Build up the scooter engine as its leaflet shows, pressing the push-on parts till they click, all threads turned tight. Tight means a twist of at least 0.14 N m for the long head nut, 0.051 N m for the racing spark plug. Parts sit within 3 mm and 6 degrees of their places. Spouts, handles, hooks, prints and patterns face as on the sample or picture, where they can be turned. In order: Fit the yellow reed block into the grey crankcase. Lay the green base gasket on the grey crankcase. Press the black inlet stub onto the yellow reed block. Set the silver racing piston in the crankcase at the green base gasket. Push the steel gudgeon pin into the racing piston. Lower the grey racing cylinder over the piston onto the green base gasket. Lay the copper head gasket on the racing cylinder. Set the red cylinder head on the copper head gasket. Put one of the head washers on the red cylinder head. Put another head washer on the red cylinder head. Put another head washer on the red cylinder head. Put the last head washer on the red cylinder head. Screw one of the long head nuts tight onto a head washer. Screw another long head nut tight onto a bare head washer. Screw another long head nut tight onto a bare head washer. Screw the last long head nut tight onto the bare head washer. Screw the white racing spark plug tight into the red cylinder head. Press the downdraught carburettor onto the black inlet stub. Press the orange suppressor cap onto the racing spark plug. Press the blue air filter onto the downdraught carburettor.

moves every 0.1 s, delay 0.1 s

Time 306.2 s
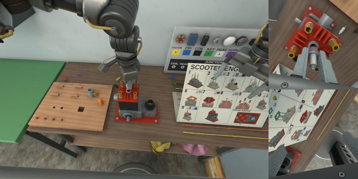C553 R586588324500600500563500422110e628501282 L491604335500600500470500595019e433513327

L500508500
L500508500
L500507500
L500504500
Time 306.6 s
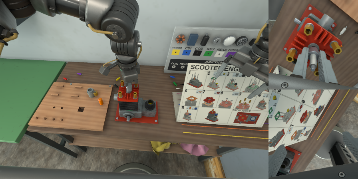C553 R586588324500600500563500422110e628501282 L490607335500600500470500595020e433515328

hold
hold
L500502500500523500500
L500502500500546500500e504493497
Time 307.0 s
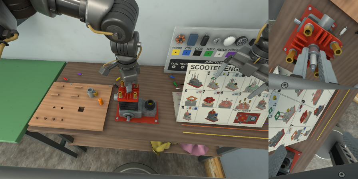C553 R586589324500600500563500422110e628501282 L490607335500600500480500598019e433515328

L500502500500558501500
L501502500501560500500
L501502500500561500500e505491496
L501502500500560500500
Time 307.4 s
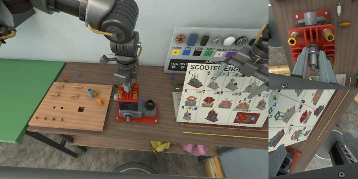C553 R586589324500600500563500422110e628501282 L490608336500600500557500582019e435511326

L501502500501561500500
L501502500501561500500e506491495
L501502500500561500500
L501502500500560500500
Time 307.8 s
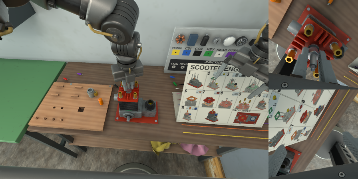C553 R586589324500600500563500422110e628501282 L490608336500600500599500512019e437507324

L501502500500560500500e506491494
L501502500500560500500
L501502500500561500500
L501502500500561499500e507490494
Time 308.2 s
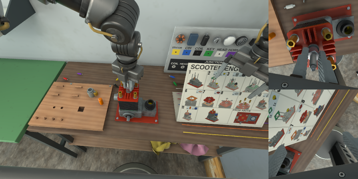C553 R586588324500600500563500422110e628501282 L490607336500600500576500435019e439504322

L501502500500560499500
L501502500500561500500
L501502499500560500500
L501502499500560499500
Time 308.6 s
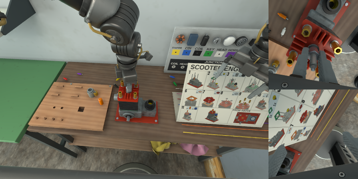C553 R586589324500600500563500422110e628501282 L491608336500600500502500400019e442500319

L500502499500560500500e501500500
L500502499500560500500
L500502500500561500500e499503502
L500502500500559500500
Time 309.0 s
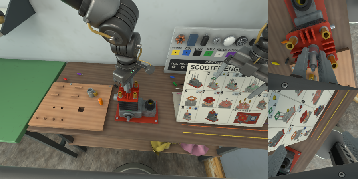C553 R586589324500600500563500422110e628501282 L490608335500600500427500431019e443499319

L500502500500550500500
L500503500500539500510
L500502500500523500500
hold
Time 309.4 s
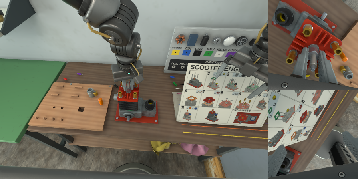C553 R586589324500600500563500422110e628501282 L490608335500600500402500480023e443498318

L500502500
hold
hold
hold
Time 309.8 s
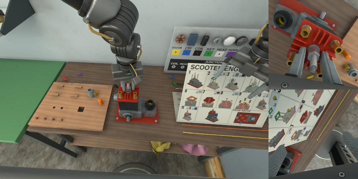C553 R586589324500600500563500422110e628501282 L490608335500600500402500481029e444498318

hold
L500500500500477500500
L500500500500454500500
L500500500500442500500
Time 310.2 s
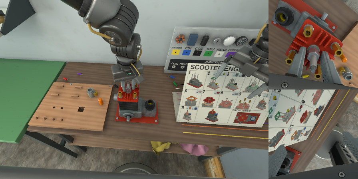C553 R586589324500600500563500422110e628501282 L490608335500600500412500453029e442500319

L499500501500441500500
L500500500500440500500e494508506
L500500500500441500500
L500500500500441500500
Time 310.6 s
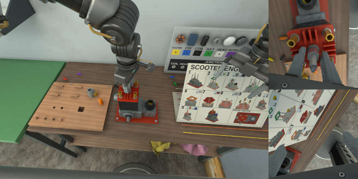C553 R586589324500600500563500422110e628501282 L490608335500600500475500403029e440504322

L500500500500440500500
L500500500500441500500e495508504
L500500500500440500500
L500500500500441500500
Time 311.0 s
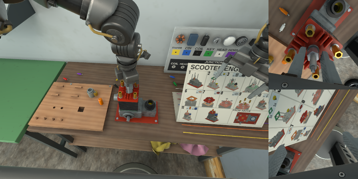C553 R586588324500600500563500422110e628501282 L491608335500600500555500417029e437507324

L500500499500440500500
L500501500500440500500e496508505
L500500500500440500500
L500500500500441500500
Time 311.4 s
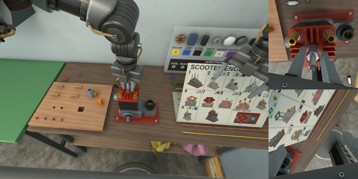C553 R586589324500600500563500422110e628501282 L491608335500600500599500485029e435511326

L500500499500441500500
L500500500500441500500e498508503
L500500500500441500500
L500500500500440500500
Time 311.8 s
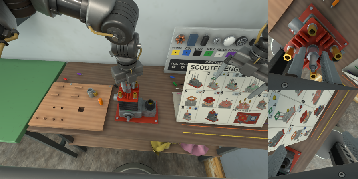C553 R586589324500600500563500422110e628501282 L491608335500600500578500563029e434515328

L500500500500440500500
L499500500500440500500e500505502
L499500500500441500500e502496498
L500500499500441500500
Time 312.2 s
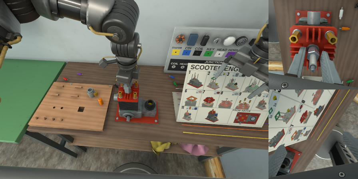C553 R586589324500600500563500422110e628501282 L490608335500600500505500600029e433517328

L500499499499442500500e500504501
L500499500499450500500
L500500500500460500500e502494498
L499501500500477500500
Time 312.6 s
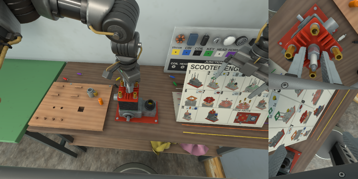C553 R586588324500600500563500422110e628501282 L491608335500600500439500579029e433517329

L500500500500491500500
hold
L500500500500500500479
hold
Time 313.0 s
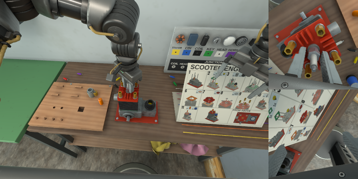C553 R586589324500600500563500422110e628501282 L491608335500600500433500574029e433517328

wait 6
L500499499
hold
hold
L500499499500523500500
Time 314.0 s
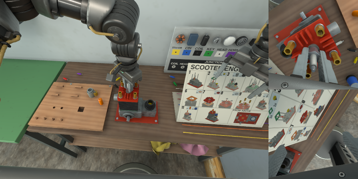C553 R586589324500600500563500422110e628501282 L490608335500600500433500574019e433517328

L500499499500547500500e503490496
L500499499500559500500
L500499499500559500500
L500499499500559500500e503489495
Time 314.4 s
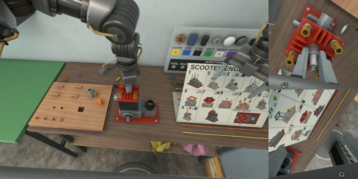C553 R586589324500600500563500422110e628501282 L490608335500600500498500600019e435513327

L500499499500560500500
L500499499500560500500
L500499499500559500500e504490495
L500499499500559500500
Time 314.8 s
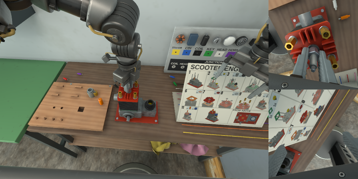C553 R586588324500600500563500422110e628501282 L490608335500600500573500568019e436509325

L500499499500559500500
L500499500500559500500e505490494
L500499500500560500500
L500500500500559500500
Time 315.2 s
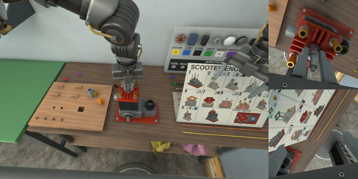C553 R586588324500600500563500422110e628501282 L490608335500600500600500492019e439505323

L500500500500559500500e506490494
L500500499500559500500
L500500499500559500500
L501500499500560500500e507490493
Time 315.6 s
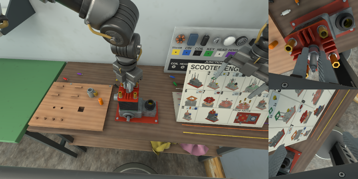C553 R586588324500600500563500422110e628501282 L490608335500600500561500421019e441502321

L501500499500560500500
L501500499500559500500e504495497
L501500499500559500500e500500500
L501500499500559500500
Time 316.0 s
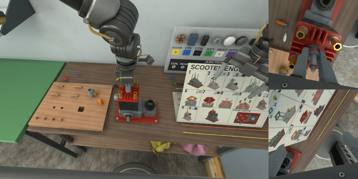C553 R586589324500600500563500422110e628501282 L490609335500600500482500402019e443500319

L501500499500559500500e499502501
L501500499500559500500
L501500499500558500500
L501500499500549500500
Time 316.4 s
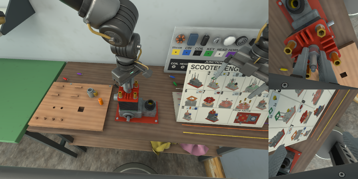C553 R586588324500600500563500422110e629501282 L490608335500600500416500446019e443499318

L501500499500537500510
L500500498500522500500
hold
L500499500
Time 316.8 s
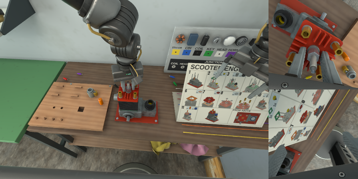C553 R586588324500600500563500422110e628501282 L490609335500600500402500479029e444498318

hold
L500500501500500500500
L500500500
hold
hold
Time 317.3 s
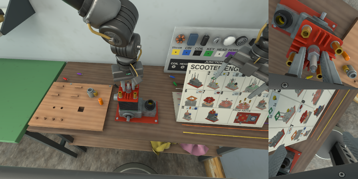C553 R586588324500600500563500422110e628501282 L491608335500600500402500479029e444498318

L499500500500477500500
L499500500500453500500
L500500500500441500500e493508506
L500500500500441500500
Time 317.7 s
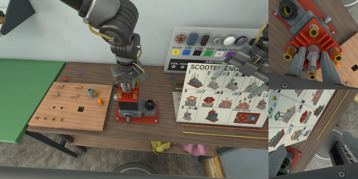C553 R586588324500600500563500422110e628501282 L490608335500600500425500433029e442500319

L500500500500441500500
L500500500500441500500
L500500500500440500500e495508506
L499500500500441500500
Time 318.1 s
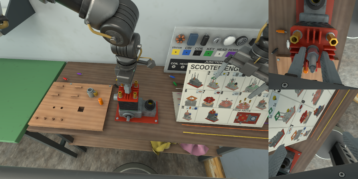C553 R586588324500600500563500422110e628501282 L490608335500600500499500400029e439504322

L500500500500440500500
L500500500500440500500e495509505
L500500500500440500500
L499500500500441500500
